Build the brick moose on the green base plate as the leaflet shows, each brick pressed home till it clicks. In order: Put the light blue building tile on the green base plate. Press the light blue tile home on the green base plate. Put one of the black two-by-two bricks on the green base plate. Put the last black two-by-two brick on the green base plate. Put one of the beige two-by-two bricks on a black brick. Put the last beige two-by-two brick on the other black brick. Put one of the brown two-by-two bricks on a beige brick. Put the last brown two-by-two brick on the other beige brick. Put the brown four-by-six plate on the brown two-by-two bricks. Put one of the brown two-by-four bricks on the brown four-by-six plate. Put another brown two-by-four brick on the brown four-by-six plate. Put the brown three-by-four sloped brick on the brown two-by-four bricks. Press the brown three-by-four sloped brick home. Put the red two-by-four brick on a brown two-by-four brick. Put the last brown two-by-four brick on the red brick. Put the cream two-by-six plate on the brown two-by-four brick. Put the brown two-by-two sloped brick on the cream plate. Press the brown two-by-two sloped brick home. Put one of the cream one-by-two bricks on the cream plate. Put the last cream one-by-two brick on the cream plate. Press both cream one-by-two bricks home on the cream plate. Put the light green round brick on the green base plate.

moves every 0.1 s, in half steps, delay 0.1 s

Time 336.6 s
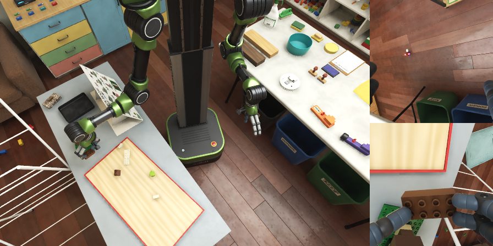C561 R355793366471591472458461418043t500470629i512530631m488530631e430739424 L580788398514584447479555581126t500575645i512426647m488427647e555740496

R440476629555424489500
R448474641554428478500
R446480642546428471500
R436486631536430470500
R421500607523434479500
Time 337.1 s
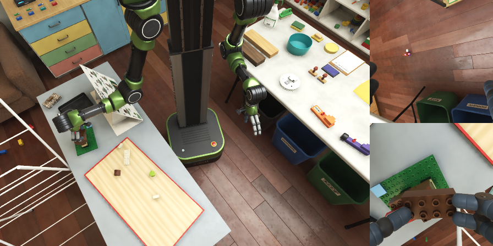C561 R343789393492600495508496400043t500470629i512530631m488530631e422737424 L580788398514584447479555581126t500575645i512426647m488427647e555740496

R412508581513442491500
R424520554506460499500
R445526534501476502500
R471526518
R489522508499496503500
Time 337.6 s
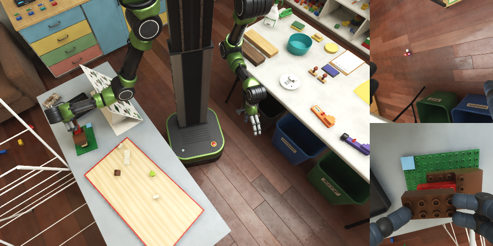C561 R328791407500600502539502408043t500470629i512530631m488530631e413733426 L580788398514584447479555581126t500575645i512426647m488427647e555740496

R497516504
R503512501
R503510501
hold
R501504502
